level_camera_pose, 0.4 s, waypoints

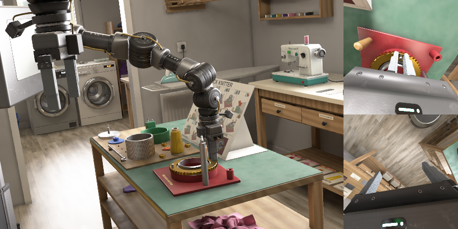R -215 130 820, 0 100 0, 8 0 100, 110. L 94 494 1475, 2 100 0, 31 0 -95, 15. Base. Camera 557, -2 22 98, 99 10 0
R446533455500600500508500600110 L523624619502600500531500405015 B500500500

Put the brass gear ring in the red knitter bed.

R447533455 L523622619501600500531500405020
